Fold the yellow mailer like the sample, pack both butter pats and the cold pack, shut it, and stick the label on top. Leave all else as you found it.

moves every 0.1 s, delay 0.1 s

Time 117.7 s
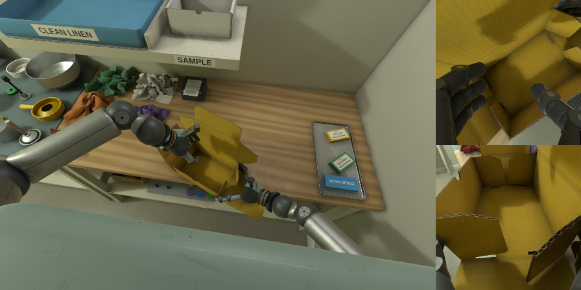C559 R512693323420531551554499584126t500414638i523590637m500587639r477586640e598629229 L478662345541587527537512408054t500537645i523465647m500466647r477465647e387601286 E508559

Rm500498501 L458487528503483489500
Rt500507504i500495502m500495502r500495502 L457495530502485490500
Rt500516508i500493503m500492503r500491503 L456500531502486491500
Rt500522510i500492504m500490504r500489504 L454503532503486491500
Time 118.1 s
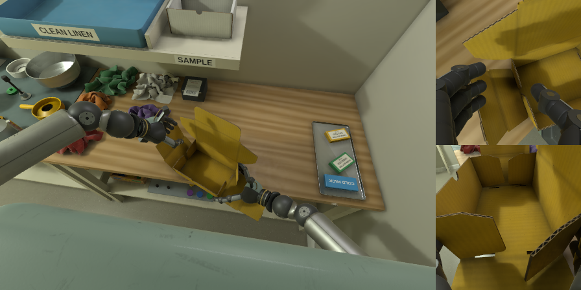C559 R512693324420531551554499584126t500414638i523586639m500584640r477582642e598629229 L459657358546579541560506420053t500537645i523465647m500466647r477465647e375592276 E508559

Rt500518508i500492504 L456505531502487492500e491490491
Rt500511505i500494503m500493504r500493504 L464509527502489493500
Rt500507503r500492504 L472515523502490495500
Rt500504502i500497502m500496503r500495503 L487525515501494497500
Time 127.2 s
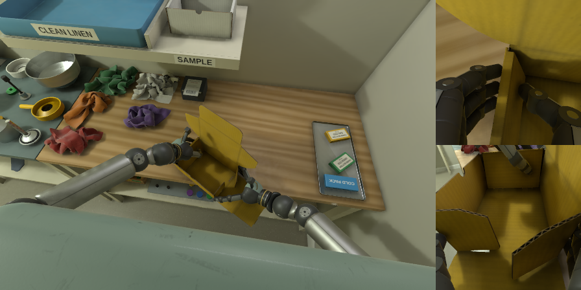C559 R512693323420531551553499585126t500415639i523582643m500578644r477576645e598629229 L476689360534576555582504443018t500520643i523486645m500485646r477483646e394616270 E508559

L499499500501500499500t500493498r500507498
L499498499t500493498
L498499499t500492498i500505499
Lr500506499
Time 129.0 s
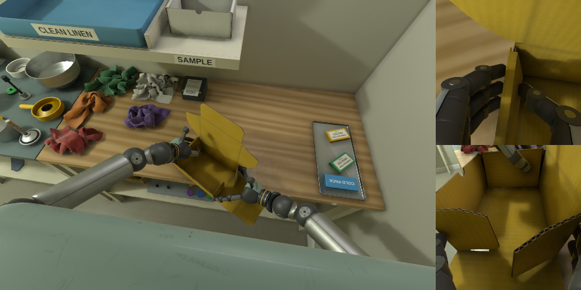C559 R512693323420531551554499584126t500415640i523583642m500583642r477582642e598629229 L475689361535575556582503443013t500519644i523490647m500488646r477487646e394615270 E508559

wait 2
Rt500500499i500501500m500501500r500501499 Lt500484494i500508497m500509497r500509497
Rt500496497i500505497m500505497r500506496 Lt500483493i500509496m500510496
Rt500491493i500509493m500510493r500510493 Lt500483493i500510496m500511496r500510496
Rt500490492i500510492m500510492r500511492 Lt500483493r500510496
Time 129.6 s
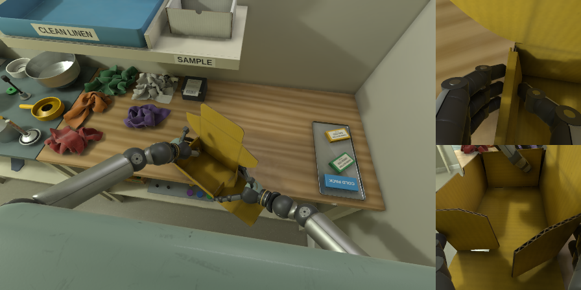C559 R512693323420531551554499584126t500414639i523584641m500584641r477584641e598629229 L475689361535575556582503443011t500518644i523490646m500489646r477488646e394615270 E508559

hold
Ri500504497
hold
hold
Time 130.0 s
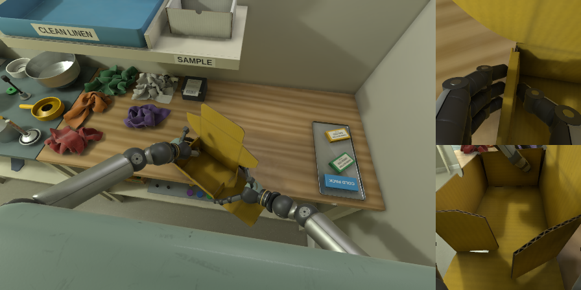C559 R512693323420531551554499584126t500406632i523593634m500593634r477594634e598629229 L475689361535575556582503444008t500517644i523491646m500490646r477489646e394616270 E508559

R500499498
R500499497
R499500496500501500500
R498500496500502500500
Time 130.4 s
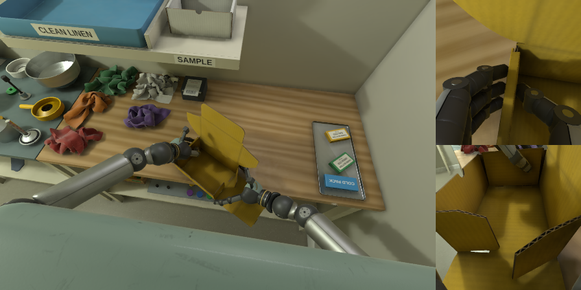C559 R512692323420531551554499584126t500405631i523593634m500593634r477594634e598629228 L475689361535575556582503444007t500516644i523492646m500491646r477489646e394615270 E508559

R497499496500503500500 Li500508497m500510496r500509497
R497499497500504500500
R497499499500505500500
R497499500500505500500
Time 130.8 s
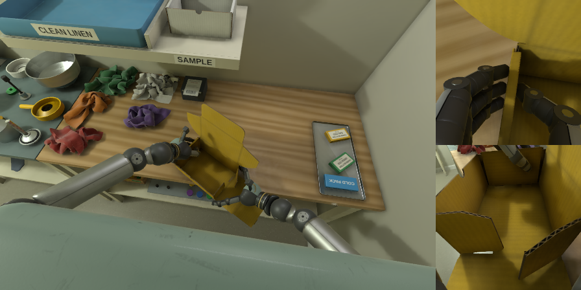C559 R511693322422531555557499582126t500405631i523593634m500593634r477594634e597629225 L475689361535575556582503444005t500515643i523493645m500492646r477491645e394616270 E508559

R497499501501505500500
R496499501500506500500
R497499501500505500500
hold
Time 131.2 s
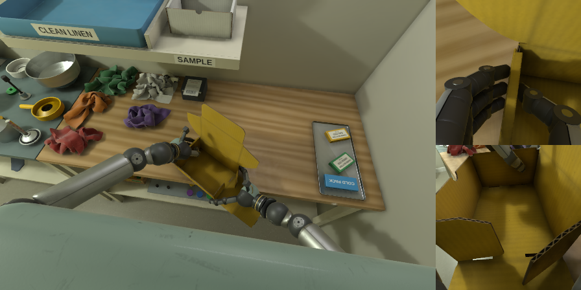C559 R510693323427531561564499577126t500405631i523593634m500593634r477594634e594630221 L475689361535575556582503444004t500515643i523494645m500493645r477491645e394615270 E508559

R500500499500501500500
hold
hold
hold
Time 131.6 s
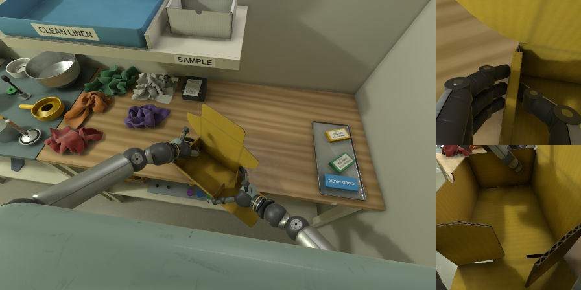C559 R509693323429531563566499575126t500405631i523593634m500593634r477594634e592631220 L475689361535575556582503444004t500515643i523494645m500493645r477491645e394616270 E508559

Rt500501501i500498502m500498502r500498501
Rt500505504i500494504m500494504r500494504 Lt500488496i500504499m500507498r500506498
Rt500508506i500491506r500491506 Lt500490496m500506498
Rt500510508i500493505m500494504r500495504 Li500503499r500505498
Rt500499500i500501500m500496503r500495504 Lt500491497
Ri500501499m500497503r500496503 Lt500492497
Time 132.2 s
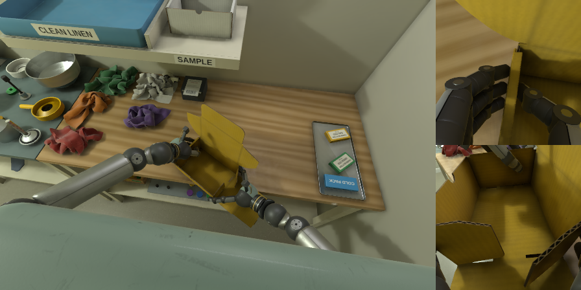C559 R509693323429531563566499575126t500409635i523588638m500587638r477587638e592631220 L475689361535575556582503444004t500515644i523494646m500492646r477491646e394616270 E508559

Rt500504502i500498501m500501499r500499500 Lm500505498r500505498
Rt500511506i500494503m500499500r500498500 Li500503499
Rt500516509i500491505m500496502r500496502 Lt500492497
Rt500518509i500489505m500493503r500493503
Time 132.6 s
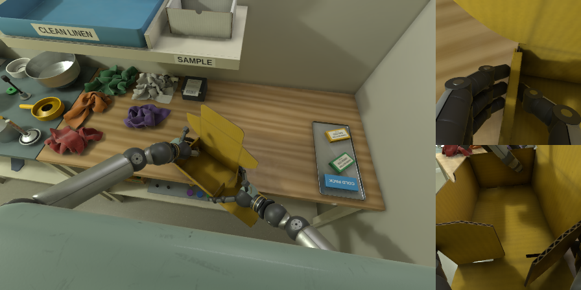C559 R509693323428531562566499576126t500411636i523588638m500585639r477584640e592631220 L475689361535575556582503444005t500515644i523494646m500492646r477491646e394616270 E508559

Rt500514507i500491505 Lt500491496m500506497
Ri500493504m500495503 Lt500489496i500505498m500507497r500506498
Rm500496502r500495502 Lt500488495m500508497r500507498
Rm500495502r500494503 Lr500507497
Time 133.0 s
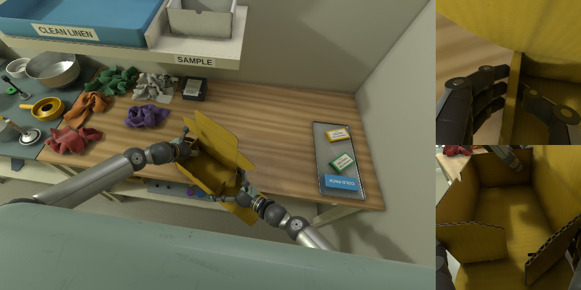C559 R509692323428531562565499576126t500419641i523581642m500581642r477580642e593630220 L475689361535575556583504444004t500514644i523493646m500492646r477490646e394616270 E508559

Rt500508504m500495502 L501500498500501500500m500508496
Rt500507503i500496502m500496502r500495503 L501501498501503499500e498497502
Rt500505502i500497501m500497501 L501501498502504499500e497496502
Rt500503502i500498501m500498502r500496502 L500502498502504499500
Rt500502501i500499500m500498501 L500502497502504498500
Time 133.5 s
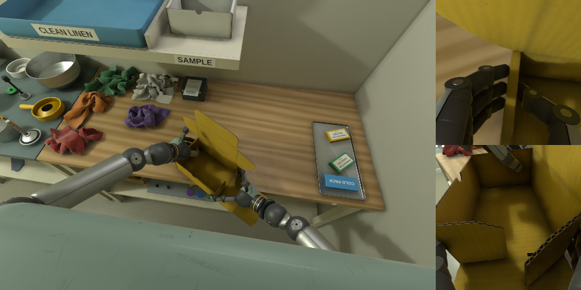C559 R510693323428531562566499576126t500419641i523581642m500580642r477580643e593631220 L475690361537574556581504441004t500514644i523493646m500492646r477491645e393615271 E508559

R499500500501500500500t500503502 L500502497501504498500
Rm500497501 L501503497501504499500i500507497m500508497r500505498
Rt500503502i500501500m500498501r500497501 L501502498
Rr500498501
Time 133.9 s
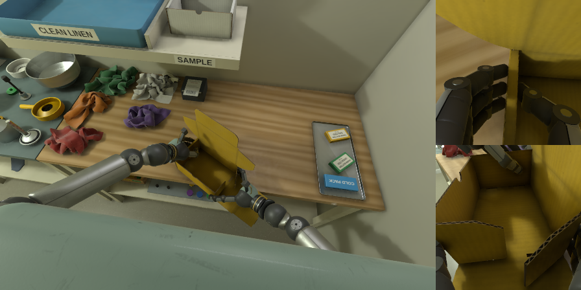C559 R510693323428531563566499575126t500417640i523581641m500580642r477579643e592631220 L475690361542572555577503437004t500514644i523492647m500492646r477492645e392614271 E508559

Rm500499501r500499501
Rt500503501m500500501r500500501
Rt500502501m500501500r500501500
Ri500501500 L501503497
R500499500t500501500m500500499r500501499 L501505497501500499500i500509496r500504499
Rt500501500m500501499 L500508497
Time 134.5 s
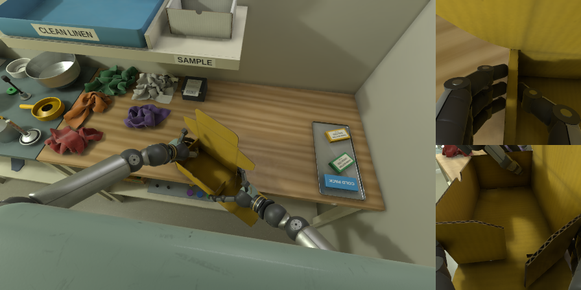C559 R509693323428531563566499575126t500417640i523583641m500582642r477581643e592631220 L475691362542572555577503437004t500514644i523492647m500492646r477492645e392614271 E508559

Ri500499500r500501499 L500512497
Rt500502502i500496502m500500501r500499500 L500515497500501500500
Rt500505503i500495502m500498501r500498501 L500516497500500500500
Rt500508504i500494503m500496502r500496502 L500515497501500500500i500508497m500507498r500505498
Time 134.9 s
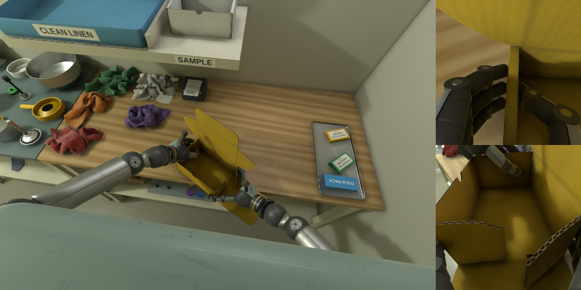C559 R509693323428531563566499575126t500417640i523584641m500583641r477581642e592631221 L475693362544570557577503437004t500514643i523492646m500492646r477492645e393615270 E508559

Rt500506503i500496502m500497501r500498501 L500517497
Rt500503501i500498501
Rt500501501i500499501 L500515497
L500511497
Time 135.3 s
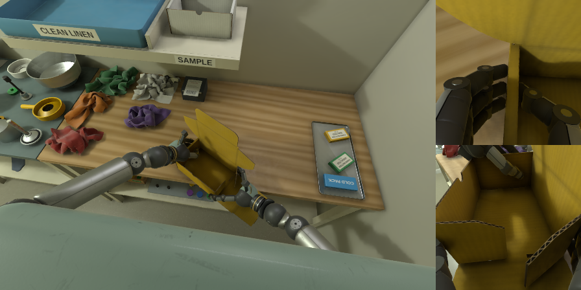C559 R509693324428531563566499575126t500418641i523583641m500581642r477580642e592631222 L475693363543570557577504437004t500514643i523492646m500492646r477492645e394616271 E508559

Rt500501501m500499501 L500508497
Ri500499500r500500501 L500507497
Rt500501501m500501500r500501500
Rr500502499
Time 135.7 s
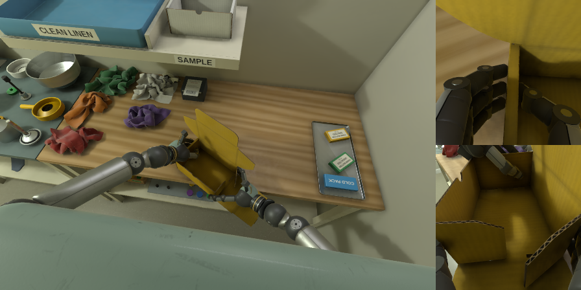C559 R509693323428531563566499575126t500416640i523583641m500582642r477581643e592631221 L475693362543570556577503437004t500514643i523492646m500492646r477492645e393615270 E508559

Rt500501500m500501499
hold
R501499499t500501500r500499500
R502499498t500499500i500501500r500499501
R508498492i500501499r500501500
R515496487t500498499i500502499m500501499
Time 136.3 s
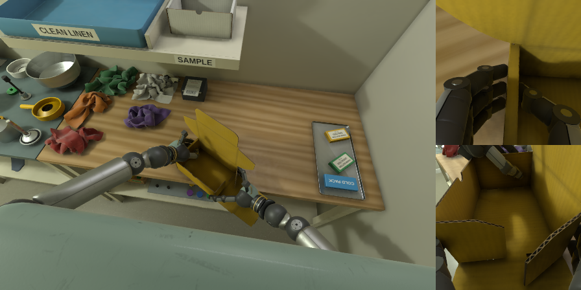C559 R510692323428531563566499575126t500415640i523584641m500583641r477582642e593631221 L475693362543570556577503437004t500514643i523492646m500492646r477492645e393616270 E508559

R518495484t500496497i500504497m500503498r500504497
R517495484t500494495i500508495m500506496r500506495
R510497490t500491493i500511493m500509494r500509493
Rt500492493i500510493m500509494r500509493
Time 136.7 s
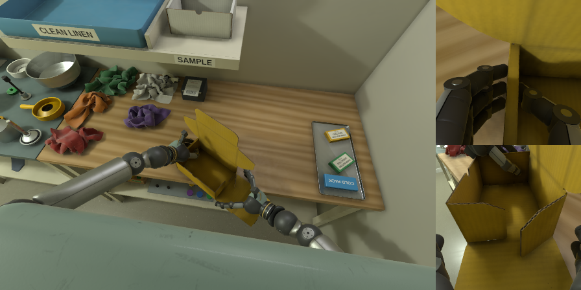C559 R517691316428531563566499575126t500412637i523589637m500587638r477586639e598627215 L475693362543570557577504437004t500514643i523492646m500492646r477492645e393616270 E508559

Rt500494495i500506496
Ri500501499
Ri500499501r500502499
Ri500498501
Rt500500501i500497502m500499501r500501500
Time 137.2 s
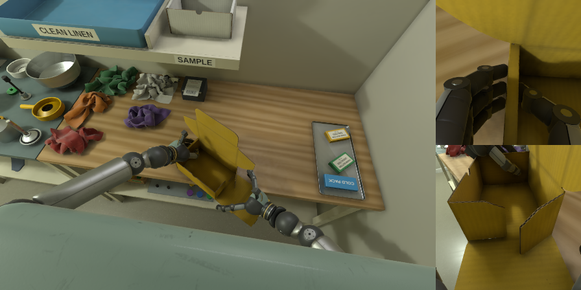C559 R518691316428531563566499575126t500405631i523595633m500594634r477593634e599627214 L475693362543570556577504437004t500514643i523492646m500492646r477492645e393616270 E508559

Rt500505504i500493505m500494504r500495504
Rt500513510i500487509m500487509r500487509
Rt500518512i500484510m500484510r500484510
Rt500516510i500485509m500485509r500485509
hold
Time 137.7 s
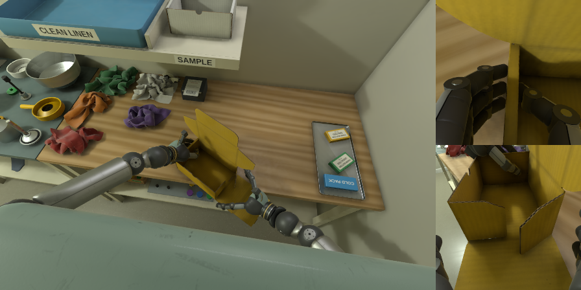C559 R518691316428531563566499575126t500414639i523584641m500584641r477583641e599627214 L475693362543570556577503437004t500514643i523492646m500492646r477492645e393616270 E508559

hold
hold
hold
Rt500504500i500496500m500496500r500496500 L500505497t500485493i500510495m500509496r500507497
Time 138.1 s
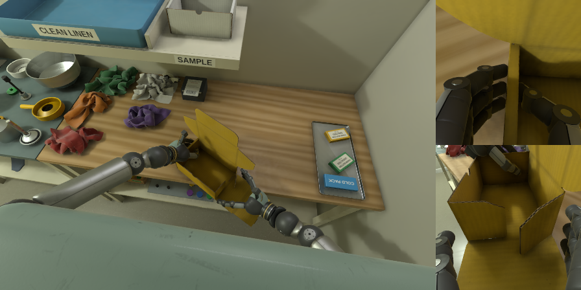C559 R518691316428531563566499575126t500424645i523574647m500574646r477574646e599627214 L475693362543570556577503437004t500514643i523492646m500492646r477492645e393616270 E508559

R501500499t500507500i500493500m500492500r500492500 L500502497t500484492
R503499499500501499500t500510500i500490500m500490500r500490500 L500500497t500483492i500511495m500510495r500509497
R506499497500501498500t500511500i500490500m500490500r500490500 L500498497
R512499496500500497500t500509500i500490500m500490500r500490500 L499498497502499499500
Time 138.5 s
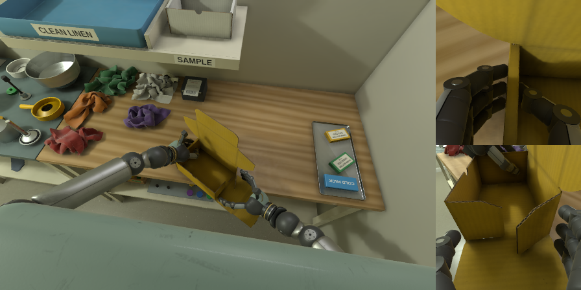C559 R518690316429531563566498575114t500433645i523565647m500564647r477564647e599627213 L475693361543571556577503436004t500514643i523492646m500492646r477492645e393615269 E508559

R517499497501500497500t500508500i500490500m500489500r500490500 L499498497502497499500t500485493i500510496m500509496r500507497
R522499499501498497500t500506500i500489500m500489500r500489500 L500499495501495499500t500489495i500508497m500507497r500505498
R525499502500496496500t500506500i500489500m500489500r500489500 L500500493501493500500
R527499507500493496500t500507500i500489500m500489500r500488500 L500500492501491500500e501504491
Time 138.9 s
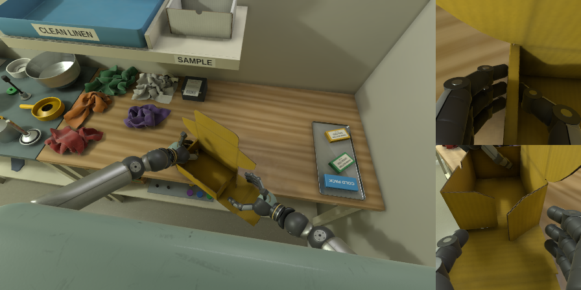C559 R527691315430535562564495576092t500442646i523552647m500551647r477552647e604624212 L475693360541570559581503441004t500514643i523492646m500492646r477492646e393616267 E508559

R528499511501492496500t500508499i500489500m500488500r500488500 L500500489500490500500m500506498
R528500517502491495500t500509499i500488500m500488500r500488500 L500499488500488500500t500486494m500507497r500506497
R524500521502490495500t500509500i500488500m500488500r500489500 L500500487501487500500t500484493i500510496m500509496r500507497
R522500525502489494500t500510500i500488500m500489500r500489500 L501500484501486500500t500483492m500510496r500509496
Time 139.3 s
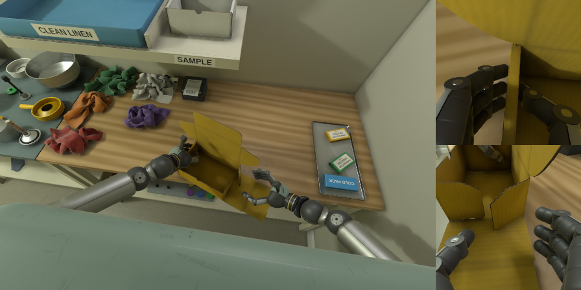C559 R538691321425539554554489584070t500450645i523538647m500537647r477538647e612620220 L474692356530570565589503455004t500514643i523492646m500492646r477492646e394618263 E508559

R519500526502489494500t500510500i500495500m500495500r500495500 L501500484501486500500r500510496
R516500525502490494500t500510500i500495500m500496500r500495500 L502500485501486499500
R513500525502492494500t500510500 L502500486501487500500r500511495
R508500523502494495500t500511500m500498500 L502499488501490500500
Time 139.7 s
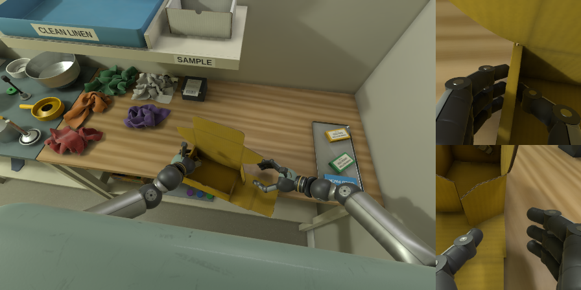C559 R546691332421544543539482590052t500460645i523530647m500530647r477530647e616617237 L474692349517570570596503474004t500514643i523493646m500492646r477491646e398623256 E508559

R504500520503496495500t500505499i500496499m500496499r500496499 L502499491500492500500
R500501517503498495500t500501500i500499500m500499500r500499500 L501500493500494500500
R497502515503500495500t500502500 L500500495501496500500
R496501513503501495500t500504500i500499500m500499500r500499500e497499509 L500502497
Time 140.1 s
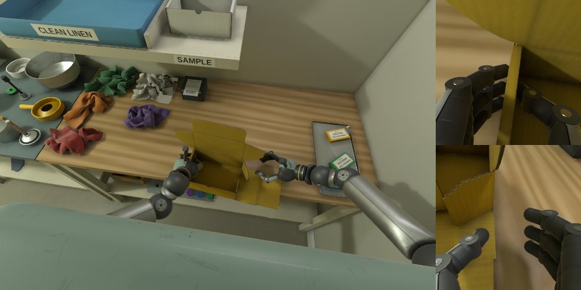C559 R548692341422548541533476591043t500467645i523527647m500527646r477527646e614616247 L475692346509570571599504484004t500514643i523493646m500492646r477491646e404626252 E508559

R496501510503502495500t500510498i500495499m500495499r500496499 L500503499
R497501509503503496500t500502500i500501500m500501500r500501500 L500505499
R496502506502503497500i500502500m500502500 L500506499
hold
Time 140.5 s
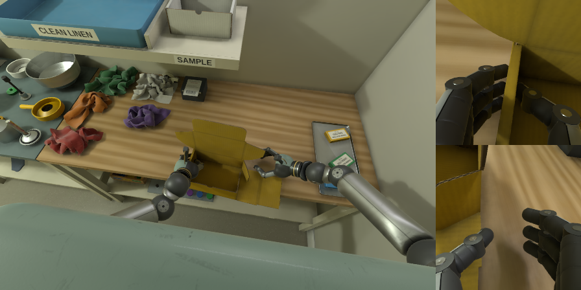C559 R546693346427551545534470589036t500472644i523526646m500526646r477526646e613617250 L475693346508570571599504485004t500514643i523493646m500492646r477491646e405627252 E508559

L499506499
hold
R500499500
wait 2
R499499500
R498499501
hold
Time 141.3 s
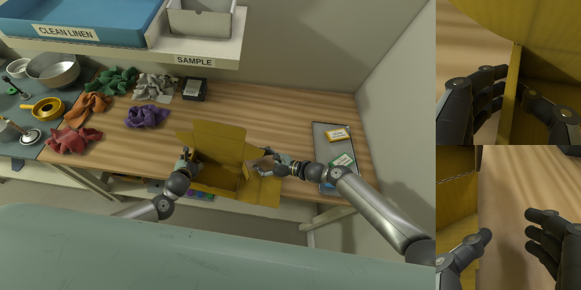C559 R546693347428551546535469589040t500471645i523528647m500528646r477528647e612617250 L475693346508570571599504485003t500514643i523493646m500492646r477491646e405627253 E508559

hold
hold
L499504499e499499502
L499502499e498499502
R499500499 L499500499501499499500e500500501
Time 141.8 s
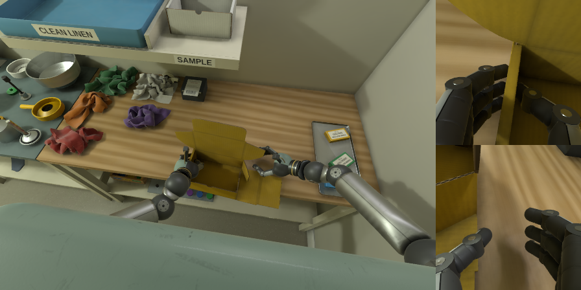C559 R546693347428551546535469589040t500471645i523528647m500528646r477528647e612617250 L475693346508570571599504485004t500514643i523493646m500492646r477491646e405627253 E508559

R498500498 L500499499501498499500t500484493r500512494
R497500498 L500498500501497500500
R496500498500499500500 L500498501501496500500
R496500498 L500499501501495499500
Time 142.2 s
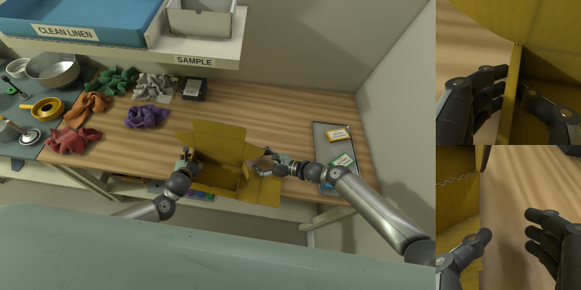C559 R545693347428551546535469589040t500471645i523528647m500528646r477528647e612618249 L475693346506570571599504488004t500514643i523493646m500492646r477491646e406627253 E508559

R496501498 L500500501501495499500
L500501501500496500500
R498500498 L499503500500497500500
L500504500
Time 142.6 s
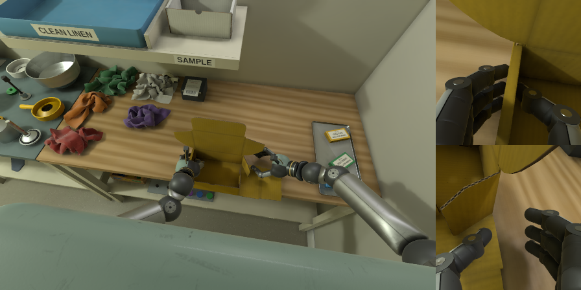C559 R543694346427551546534469589040t500471645i523528647m500528646r477528647e611618250 L475693347501570572600504494004t500514643i523493646m500492646r477491646e409629253 E508559

L499506500
L499506500
hold
hold
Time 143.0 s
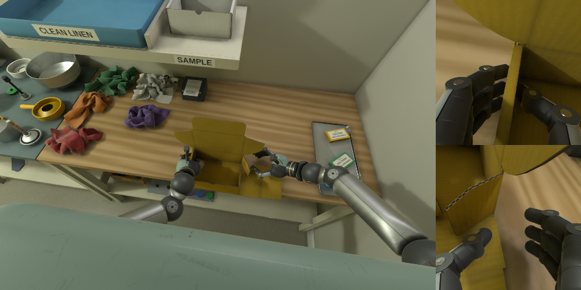C559 R543694347427551546534469589040t500471645i523528647m500528646r477528647e611618250 L475693347501569572600503496003t500513643i523493646m500492646r477491645e410629253 E508559

R498500499
R497500498
R496499496500501500500
R495499495
R491499495500501500500 L499506499
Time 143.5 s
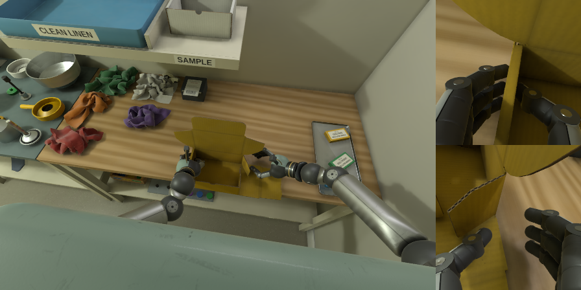C559 R542694346427551546534469589040t500471645i523528647m500528646r477528647e611618249 L475693347501569572600503496003t500513643i523493646m500492646r477491645e410629253 E508559

R486498497501501500500
R480498499501501501500
R476498501502501504500
R478499503502502509500
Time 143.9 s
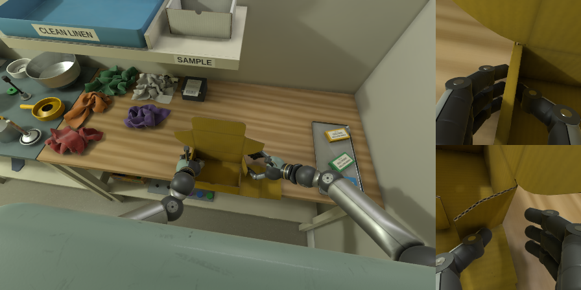C559 R537693344428550547536469588040t500471645i523528647m500528646r477528647e609620248 L475693347501569572600503496003t500513643i523493646m500492646r477491645e410629253 E508559

R482500504501502511500
R490500504500501508500
hold
hold
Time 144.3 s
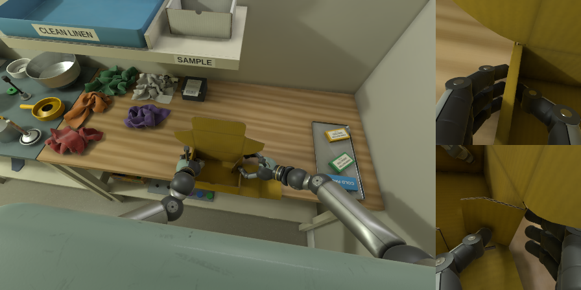C559 R529693346423540550541472587040t500470645i523528647m500528646r477528647e604624249 L475693347501569572600503496003t500513643i523493646m500492646r477491645e410629253 E508559

hold
R498500500500500501500t500504500i500497500m500497500r500497500
R497500500500501503500t500507500i500493500m500494500r500493500 Lt500485494i500508497m500511495r500514494
R496501501500501504500t500510500i500490500m500491500r500490500
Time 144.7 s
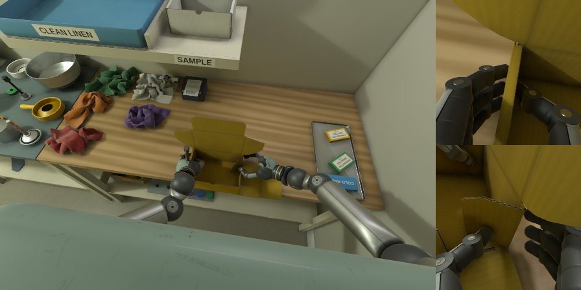C559 R529693346422539550542473587038t500471645i523527647m500527646r477527647e603624249 L475693347501569572600503496003t500513643i523493646m500492646r477491645e410629253 E508559

R496501501500501505500t500512500i500489500m500489500r500489500
R496501502500501505500t500503499i500499500m500499500r500499500
R496500501500501505500t500507498i500497499m500497499r500497499
R496501501500500505500
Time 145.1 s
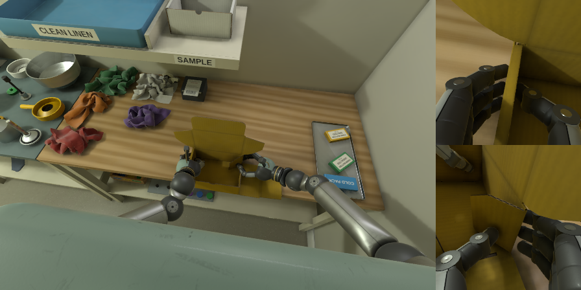C559 R528694347420533551545477586022t500479645i523519647m500519646r477518647e601625250 L475693347501569572600503496003t500514643i523493646m500492646r477491645e410629253 E508559

R496501501500500505500
R496501502500501505500m500499500
R496501502500501505500t500503499i500498500m500499500r500499500
R497500501500501504500r500499500
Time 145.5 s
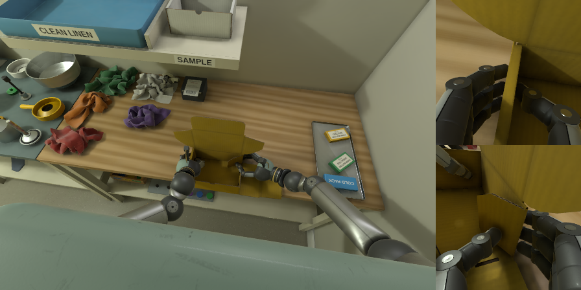C559 R526694347418527551547480586017t500483644i523517646m500517646r477516646e598626251 L475693347501569572600503496003t500513643i523493647m500492646r477491645e410629253 E508559

R497500501500500503500t500502500
Ri500499500m500499500r500499500
R498499501500500501500i500498500r500499500
Rt500501500
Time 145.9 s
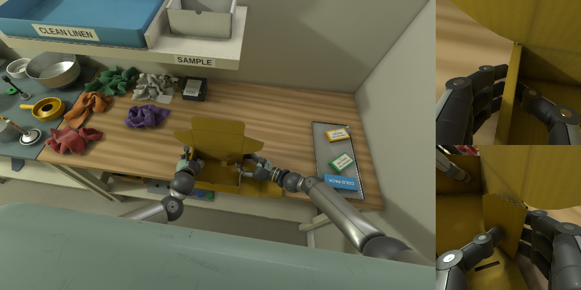C559 R525694348417524551548482586014t500485643i523516646m500516646r477515646e596626253 L475693347501569572600503496003t500513643i523493647m500492646r477491645e410629253 E508559

Rt500502500m500499500r500499500
Rr500499500
Ri500498499m500499500
Rm500499500r500499500
